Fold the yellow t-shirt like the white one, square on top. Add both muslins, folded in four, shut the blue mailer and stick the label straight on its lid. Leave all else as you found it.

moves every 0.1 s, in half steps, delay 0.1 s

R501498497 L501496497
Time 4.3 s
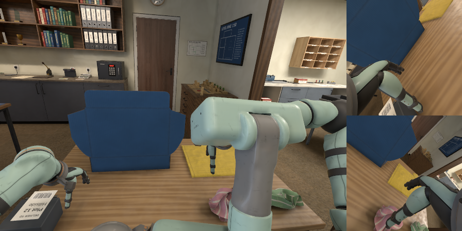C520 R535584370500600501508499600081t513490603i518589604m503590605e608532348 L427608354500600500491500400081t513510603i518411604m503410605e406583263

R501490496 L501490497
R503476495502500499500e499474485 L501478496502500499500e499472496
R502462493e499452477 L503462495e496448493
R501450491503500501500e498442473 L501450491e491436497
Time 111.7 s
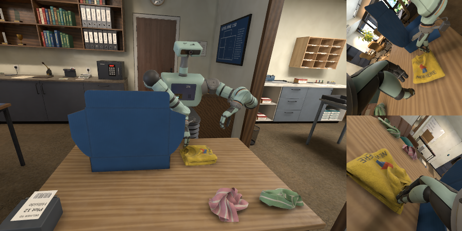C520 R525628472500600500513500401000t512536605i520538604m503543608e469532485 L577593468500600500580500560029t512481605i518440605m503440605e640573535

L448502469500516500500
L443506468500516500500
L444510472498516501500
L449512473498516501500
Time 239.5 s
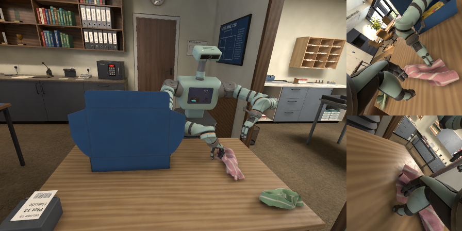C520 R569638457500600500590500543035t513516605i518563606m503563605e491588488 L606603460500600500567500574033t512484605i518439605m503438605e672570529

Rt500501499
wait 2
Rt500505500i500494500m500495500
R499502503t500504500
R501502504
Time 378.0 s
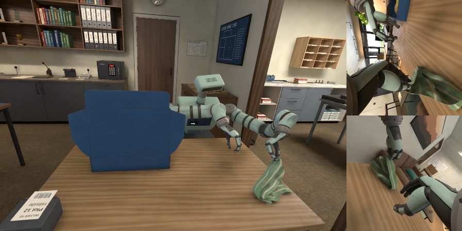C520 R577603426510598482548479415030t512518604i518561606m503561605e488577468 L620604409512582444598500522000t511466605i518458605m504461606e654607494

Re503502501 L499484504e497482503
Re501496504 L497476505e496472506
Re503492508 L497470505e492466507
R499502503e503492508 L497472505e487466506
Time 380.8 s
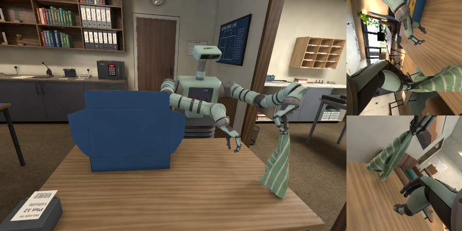C520 R577603426510598482549479415030t512518604i518561606m503561605e492557482 L620571409512582444598500521000t511466605i518458605m504461606e640561503

hold
hold
hold
hold
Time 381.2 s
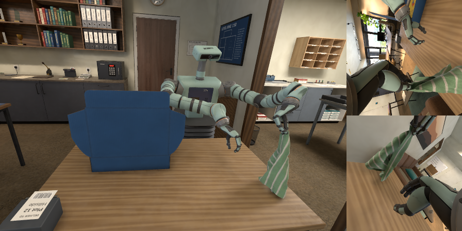C520 R577603426510598482549479415030t512518604i518561606m503561605e492557482 L620571409513582444598500521000t511466605i518458605m504461606e640561503

R489496516 L492482515506494504500
R478496530497500499500 L486470528509490510500
R474494536 L481466532513490513500
R474494536 L481468532513490513500
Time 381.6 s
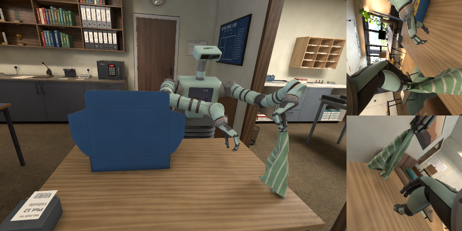C520 R575603428510598481548478415030t512518604i518561606m503561605e488557482 L619568411512584448597502525000t511466605i518458605m504461606e641561503

R475496533499500498500 L483468531512490511500
R477496533 L485468530512490511500
R477496533498500501500 L485468530512490511500
R475496533498500501500 L487468530512490511500
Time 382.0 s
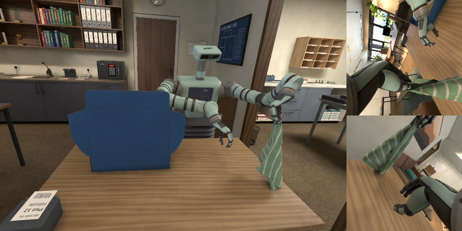C520 R570603436512597480548477415030t512518604i518561606m503561605e481557483 L615562418508590456594508533000t511466605i518458605m504461606e643559504

R475496533 L485468530513490513500
R475496533499500498500 L483470531513490513500
R475496533 L485470530512490511500
R477496533498500501500 L485470530512490511500
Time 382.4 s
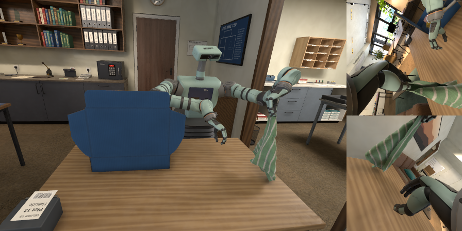C520 R565603442512597479548476416030t512518604i518561606m503561605e474557484 L611556424503594466590513541000t511466605i518458605m504461606e645557505

R477496533496500499500 L482474533510492511500
R476498535494500496500 L483480537508492510500
R476498535494500496500 L481484538506490511500
R476498535492500496500e474502511 L480484536506490511500
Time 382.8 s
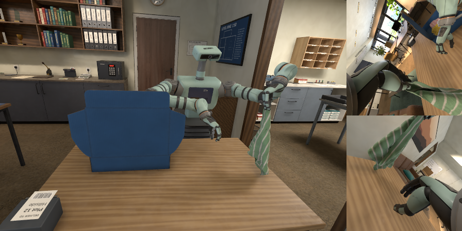C520 R560602449514596476547472416030t512518604i518561606m503561605e468558487 L608551431498596473586516549000t511466605i518458605m504461606e648556507

R475498533493500498500 L480484536508492510500
R477498533493500498500 L481484538508492512500
R477498533492500496500 L481484538506492513500
R476498535494500496500 L481484538506492511500
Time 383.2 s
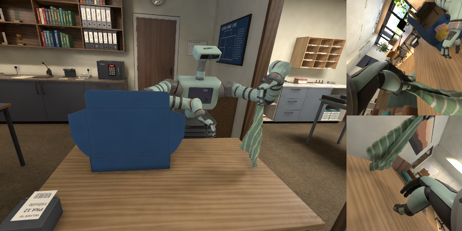C520 R554603456516594471547466418030t512518604i518561606m503561605e462559489 L603548439492597477580520556000t511466605i518458605m504461606e652557509

R475498533494500496500 L481482538506492511500
R475498533492500496500 L480482536506492513500
R475498533492500496500 L480484536506492511500
R479498532492500496500 L482486533508492510500
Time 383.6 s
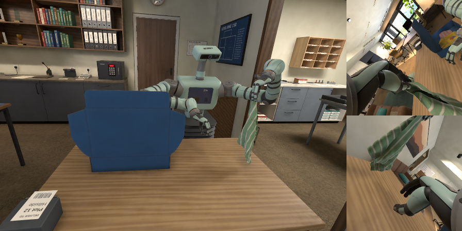C520 R549603463520592466545460420030t512518604i518561606m503561605e455562493 L599545447485597480575525562000t511466605i518458605m504461606e656557512

R488498521 L489490523
R496498508
hold
hold
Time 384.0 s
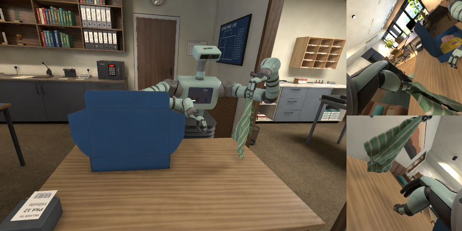C520 R546602467521590463545457422030t512518604i518561606m503561605e452563495 L596543451481597483571526565000t511466605i518458605m504461606e658556513

hold
hold
hold
R501498504
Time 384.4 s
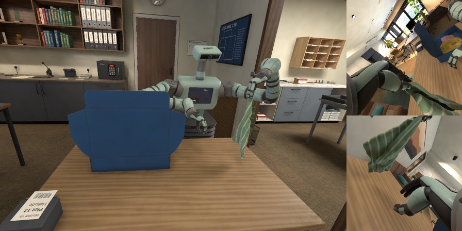C520 R546603467521590463545457421030t512518604i518561606m503561605e452563495 L596544451481597483571526565000t511466605i518458605m504461606e658556513

hold
hold
R499496503
hold
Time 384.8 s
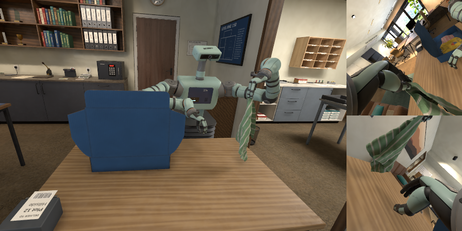C520 R547603467521590463545457421030t512518604i518561606m503561605e452563494 L596544451481597483571526565000t511466605i518458605m504461606e658556513

hold
hold
hold
hold
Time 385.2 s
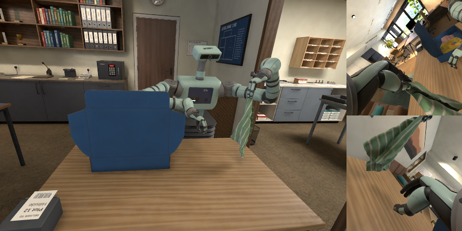C520 R546603467521590463545457421030t512518604i518561606m503561605e452563495 L596544451481597483571526565000t511466605i518458605m504461606e658556513

hold
hold
hold
hold
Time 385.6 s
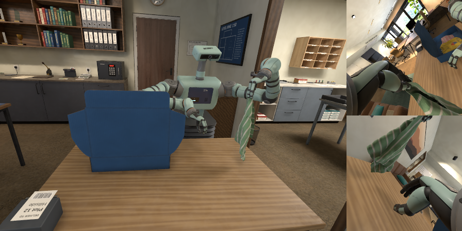C520 R546603467521590463545457421030t512518604i518561606m503561605e452563495 L596544451481597483571526565000t511466605i518458605m504461606e658556513

hold
hold
hold
hold
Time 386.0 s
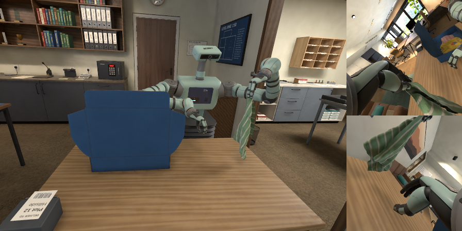C520 R546603467521590463545457421030t512518604i518561606m503561605e452563495 L596544451481597483571526565000t511466605i518458605m504461606e658556513

hold
hold
hold
hold
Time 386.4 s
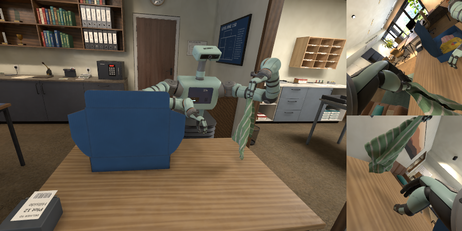C520 R546603467521590463545457421030t512518604i518561606m503561605e452563495 L596544451481597483571526565000t511466605i518458605m504461606e658556513

hold
hold
hold
hold
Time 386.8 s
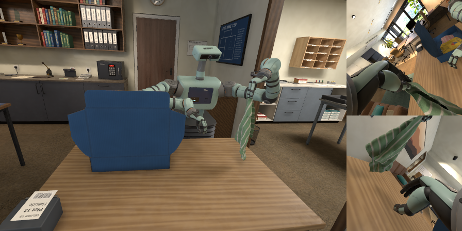C520 R546603467521590463545457421030t512518604i518561606m503561605e452563495 L596544451481597483571526565000t511466605i518458605m504461606e658556513

hold
hold
hold
hold
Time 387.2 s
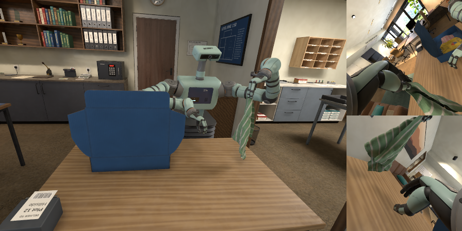C520 R546603467521590463545457421030t512518604i518561606m503561605e452563495 L596544451481597483571526565000t511466605i518458605m504461606e658556513

hold
hold
hold
hold
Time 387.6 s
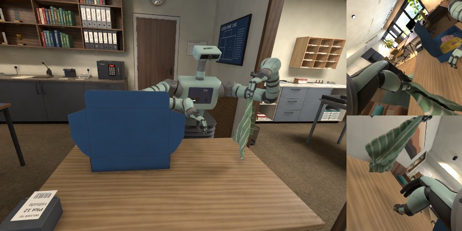C520 R546603467521590463545457421030t512518604i518561606m503561605e452563495 L596544451481597483571526565000t511466605i518458605m504461606e658556513

hold
hold
hold
hold
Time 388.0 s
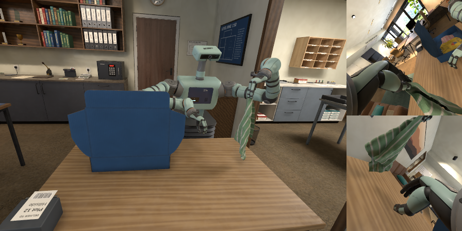C520 R546603467521590463545457421030t512518604i518561606m503561605e452563495 L596544451481597483571526565000t511466605i518458605m504461606e658556513

hold
hold
hold
hold
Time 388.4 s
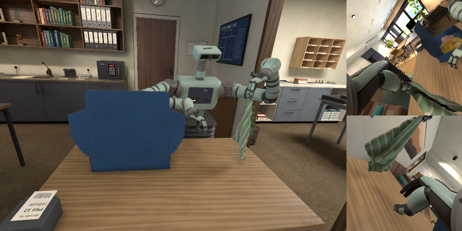C520 R546603467521590463545457421030t512518604i518561606m503561605e452563495 L596544451481597483571526565000t511466605i518458605m504461606e658556513

hold
hold
hold
hold
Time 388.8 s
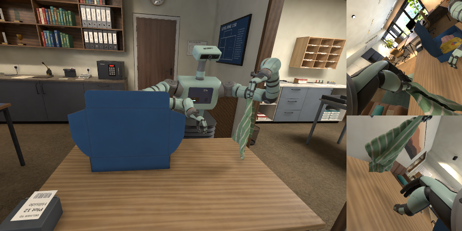C520 R546603467521590463545457421030t512518604i518561606m503561605e452563495 L596544451481597483571526565000t511466605i518458605m504461606e658556513

hold
hold
hold
hold
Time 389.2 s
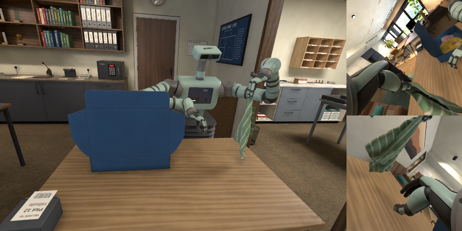C520 R546603467521590463545457421030t512518604i518561606m503561605e452563495 L596544451481597483571526565000t511466605i518458605m504461606e658556513

hold
hold
hold
hold
hold
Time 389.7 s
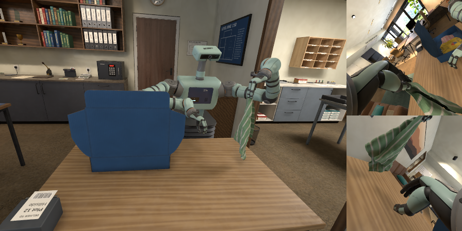C520 R546603467521590463545457421030t512518604i518561606m503561605e452563495 L596544451481597483571526565000t511466605i518458605m504461606e658556513

hold
hold
hold
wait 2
R505496503492492507500t500501500i500499500m500499500 L499496503500494500500
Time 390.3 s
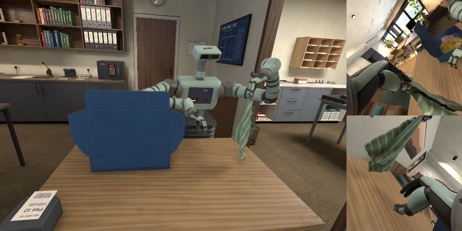C520 R546603467521590463545457421030t512518604i518561606m503561605e452563495 L596544451481597483571526565000t511466605i518458605m504461606e658556513

R507496502485484511500 L496496501500488500500
R509496501483482512500e503492497 L494496502498488501500
R509496503481482513500e505492496 L495496504498490501500
R509496503481482513500e501492497 L497498503500488500500
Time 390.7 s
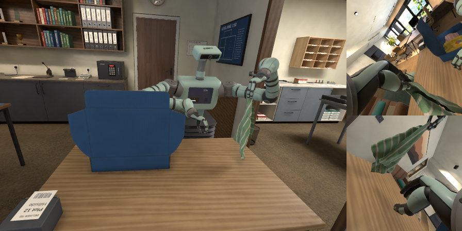C520 R548602467519588457555454430028t513519604i518560605m503560605e453562494 L596543451482597481567526570000t511466605i518458605m504462606e658556513

R509496501483480512500 L496496501500488500500
R507498502483480512500 L494496502500488500500
R507496502481482513500 L495498504500488500500
R509496501481482513500 L495498504500490500500
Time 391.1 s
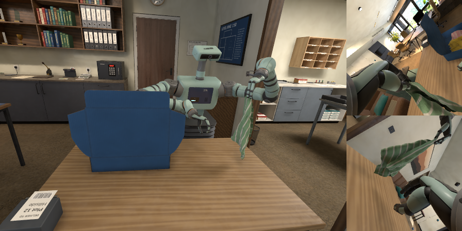C520 R550602467518583447568451446028t513519604i518560605m503560605e453561494 L595543451484597480560526575000t511466605i518458605m504462606e658554514

R509496503483480512500 L496496501500490500500
R509496501483480512500 L496496501500488500500
R507496502483482512500 L495496504500488500500
R507498502481482513500 L495496504500488500500
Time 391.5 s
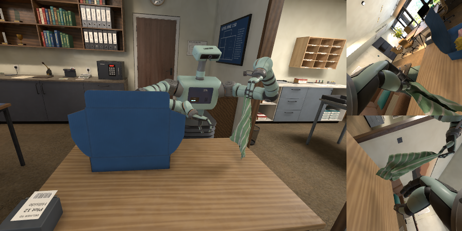C520 R552602467518577439580452464028t513519604i518560605m503560605e453560494 L594544451485597479554526580000t511466605i518458605m504462606e658553514

R509496501481482513500 L494496502500490500500
R509496501484482514500 L496498501500490500500
R507496502484480514500 L496498501500488500500
R507496502481480513500e501480497 L497496503498488501500
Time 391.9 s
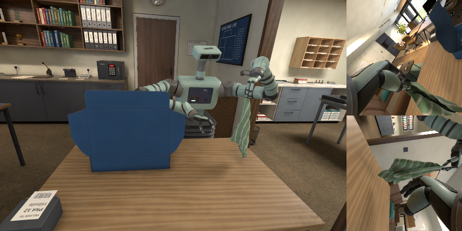C520 R554601466520570431588456481028t513519604i518560605m503560605e453558494 L593543451487597478547526584000t512466605i518458605m504462606e658551514

R509496501481482513500 L495496504498488501500
R509498501483482512500 L494496502500488500500
R507498502483480512500 L496496501500488500500
R507496502483480512500 L495498504500490500500
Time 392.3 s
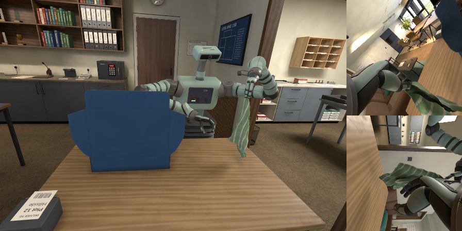C520 R555601466524562425593464500028t513519604i518560605m503560605e454554493 L593543450489597476539526588000t512466605i518458606m504462605e658549513

R507496502483482512500 L495496504500490500500
R507496502481482513500 L496496501500488500500
R509496501482482515500 L496498501500488500500
R508496499484482514500 L494498502500488500500
